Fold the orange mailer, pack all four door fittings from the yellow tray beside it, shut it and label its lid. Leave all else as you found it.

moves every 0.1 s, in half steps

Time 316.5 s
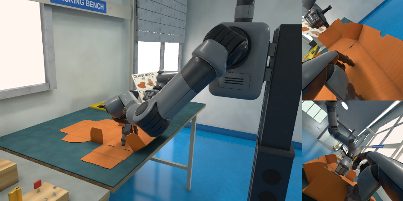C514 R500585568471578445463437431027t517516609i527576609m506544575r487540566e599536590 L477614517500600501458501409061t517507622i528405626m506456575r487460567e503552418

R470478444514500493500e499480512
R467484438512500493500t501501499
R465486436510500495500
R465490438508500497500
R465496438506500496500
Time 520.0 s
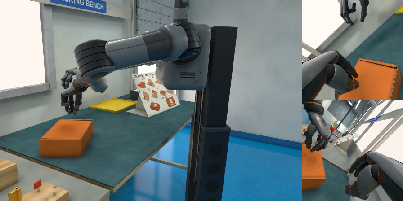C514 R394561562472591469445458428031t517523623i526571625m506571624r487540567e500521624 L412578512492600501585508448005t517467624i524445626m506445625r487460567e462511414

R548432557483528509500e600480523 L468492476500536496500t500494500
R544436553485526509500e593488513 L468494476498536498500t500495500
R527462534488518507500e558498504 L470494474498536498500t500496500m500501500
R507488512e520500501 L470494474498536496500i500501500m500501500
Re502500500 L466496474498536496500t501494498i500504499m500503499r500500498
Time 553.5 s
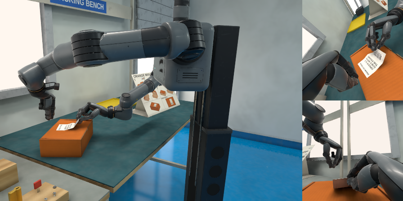C514 R419587515429546447432436535000t518541622i524551625m506550625r486543556e514548602 L392580493500600500510500400000t517460623i524448625m506450624r487459561e459504418

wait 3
L498500502
Rt500509497i499491496m500496497
hold
hold
R492490503
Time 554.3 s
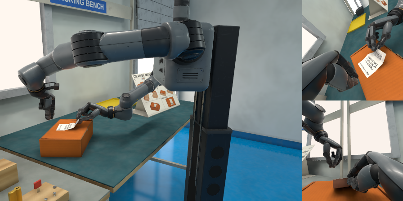C514 R419587515429546447432436535000t518541622i524552625m506551624r486543556e514548602 L392580493500600500510500400000t517460623i524448625m506450624r487459561e458504418

R484472503
R480460501
R480460497e479488510
R478462498500504500500e478492506
R478464498500506500500
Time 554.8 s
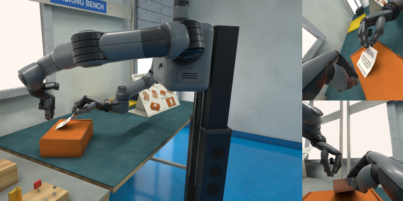C514 R414578515428547448432436536000t517540623i524551625m506550624r486543556e510545604 L392580493500600500509500400000t517460623i524448625m506450624r487459561e458504418

R484468497500512500500
R494472496500518500500
R500482498
R502494500500504500500
hold
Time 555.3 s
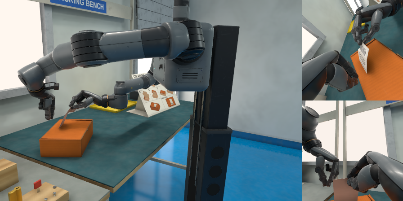C514 R412573515424547455436436542000t517540623i524551625m506550624r486543556e509547602 L392580493500600500510500400000t517460623i524448625m506450624r487459561e458504418

R500500500
hold
R494496498
R488492497500498500500
R484494495
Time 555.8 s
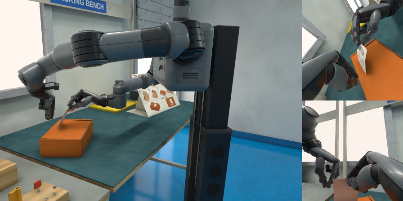C514 R410572515424547455436436542000t517540623i524551625m506550624r486543556e508547602 L392580493500600500510500400000t517460623i524448625m506450624r487459561e458504418

R488502497500498500500
R500512498
R514522499
R524526500
R530528502
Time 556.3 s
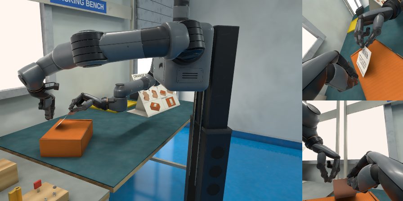C514 R412576514425547454435436542000t517540623i524551625m506550624r486543556e509548601 L392580493500600500510500400000t517460623i524448625m506450624r487459561e459504418

R530530502
R526534502
R522536500
R520536501
R512522499
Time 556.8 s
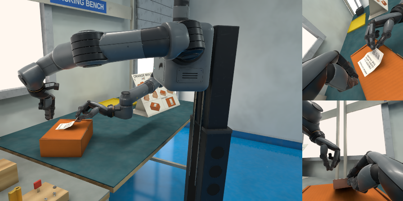C514 R419586515424547454435436542000t517540623i524551625m506550624r486543556e515550600 L392580493500600500510500400000t517460623i524448625m506450624r487459561e458504418

R504506500
hold
hold
R500500500
hold
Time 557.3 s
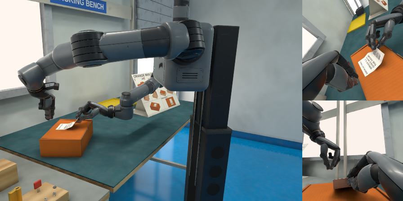C514 R419586515424547454435436542000t517540623i524551625m506550624r486543556e515550600 L392580493500600500510500400000t517460623i524448625m506450624r487459561e458504418

hold
hold
hold
L515518539
L529536574
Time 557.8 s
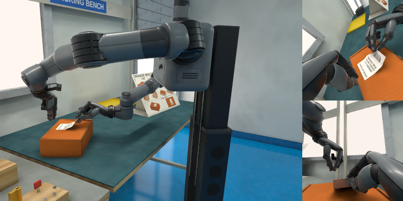C514 R419586514424547454435436542000t517540623i524551625m506550624r486543556e515550600 L394582499500600500509501400000t517460623i524448625m506450624r487459561e458505420

R502500502 L530542576
L522540559e495514538
L512536533
L505530510
L500530500
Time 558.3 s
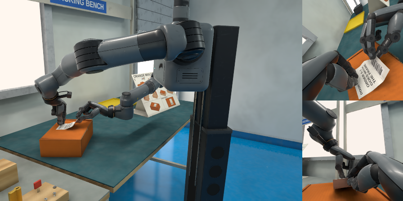C514 R419586515424547454435436542000t517540623i524551625m506550624r486543556e515550600 L398592510500600500510500400000t517460623i524448625m506450624r487459561e457510429

L502528500
L500516500
Lt501492497i500504498m500502498
Lt501487496i499507497m500505497r500500498
Lr500500497
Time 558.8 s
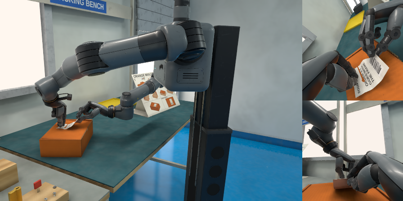C514 R419586515424547454435436542000t517540623i524551625m506551624r486543556e515551600 L398594509499600500510500400000t517459623i524449624m506452623r487459560e457512430

Rt500507498i499493498m500497499 L502514500m500504498
Rt500502499i500498499m500499499 Lr500499498
Rt500499500i500501500m500501500 Lr500499498
Rt500499500i500502500m500502500
Rt500498500i500502500m500502500 Lr500499499
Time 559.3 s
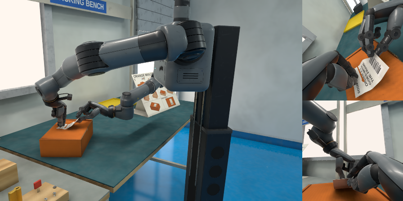C514 R419586515424547454435436542000t517539623i524552625m506552624r486543556e515550600 L398594509499600500510500400000t516458623i524449624m506452623r487458557e457512430

Rt500497500i500503500m500503500
Rt500493500i501508500m500507500r500499502
Rt501485500i501513500m500513500r500499505
Rt501482501i501512500m500513501r500499505
Rt501483500i501508500m500508500r500499505
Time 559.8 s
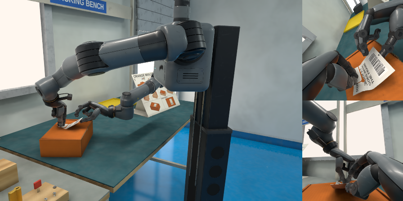C514 R419586515424547455435436542022t516526623i525564625m506565624r487542560e515550600 L398594510499600500510500400000t517458623i524449624m506452623r486457557e457512430

Rt501488500m500503500r500499505
Rt502493500m500501500r500499505
R498500500t502497500
Rt502500501
Rt502501501
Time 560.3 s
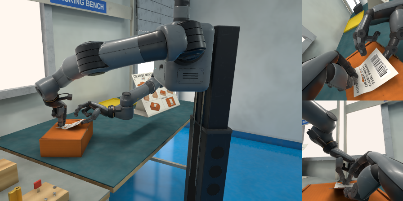C514 R419586515424547455435436542035t517517623i525568625m506568625r487541567e515550600 L398594510499600500510500400000t517458623i524449624m506452623r486457557e457512430

Rt502502501
R500502500t502503501
R516502503t501503500
R532504506t501503500
R545502513t500503500
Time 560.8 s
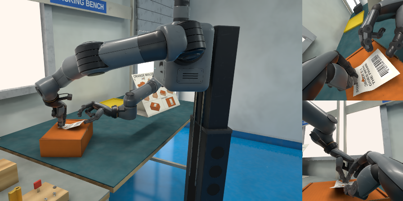C514 R423586515424547454435436542030t518521624i525568625m506568625r487541567e518549601 L398594510499600500510500400000t517458623i524448625m506451623r486457557e457512430

R548496521t499504500
R553486538e529452534
R560474558e530428548
R555464572
R541462573
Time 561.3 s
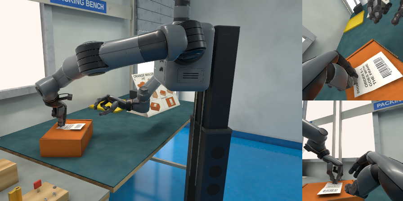C514 R439580528425547454435436541027t517525624i525568625m506568625r487541567e526533612 L398594510499600500510500400000t517458623i524448625m506451623r486457557e457512430

R521470545496500500500e547448517
R506484522e585494482
R499486510498500504500e615520454
R496480500494498506500e648540411
R497488516498500502500e670542363
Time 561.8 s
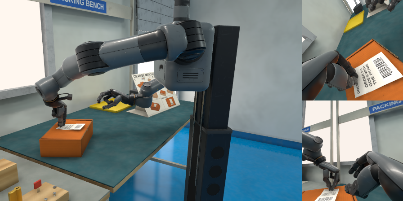C514 R442573535424544452436436543027t517525624i525568625m506568625r487541567e551531604 L398594510499600500510500400000t517458623i524448625m506452623r486457557e457511430

R500496532504504500500e640524357
R502496530e586512385
R500496522502500498500e554508412
R499494520e534504437
R499492518e519498460
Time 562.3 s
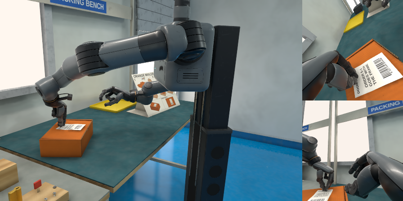C514 R444572541425547454435436541027t517525624i525568625m506568625r487541567e575534575 L398594510499600500510500400000t517458623i524448625m506451623r486457557e457512430

R499494514e512498475
R499498508500502500500e505500488
hold
hold
hold
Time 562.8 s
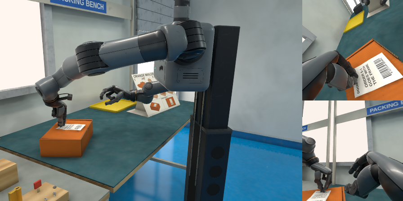C514 R444571543424547455436436542027t517525624i525568625m506568625r487541567e577534572 L398594510499600500510500400000t517458623i524448625m506451623r486457557e457512430

hold
R496502500
R494502500
R494502500
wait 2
L498514498498494498500
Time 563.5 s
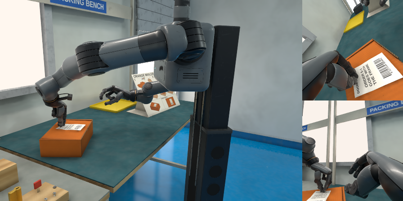C514 R444571543424547455436436542027t517525624i525568625m506568625r487541567e576534572 L398594510499600500510500400000t517458623i524448625m506451623r486457557e457512430

L500514498498486498500
L500514496500484500500
L500514496500486500500
L500514496500490500500
hold
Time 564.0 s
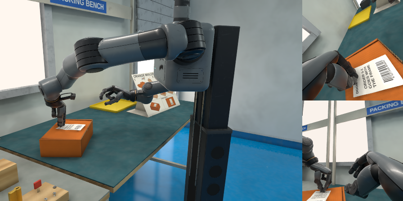C514 R444571543424547455436436542027t517525624i525568625m506568625r487541567e577534572 L398594510499600500521500402000t516457623i524449624m506451623r486457557e457509428

hold
L516516497
L530516496e501484484
L538516495e499480486
L540514495
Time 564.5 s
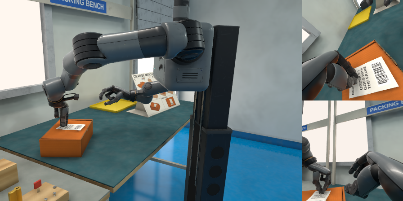C514 R443571543424547455435436542027t517525624i525568625m506568625r487541567e576534572 L401594510499600501522501402000t516457623i524449625m506451623r486457557e457505425

L542514497
L540516497
L540516495
L542514495
L540514495
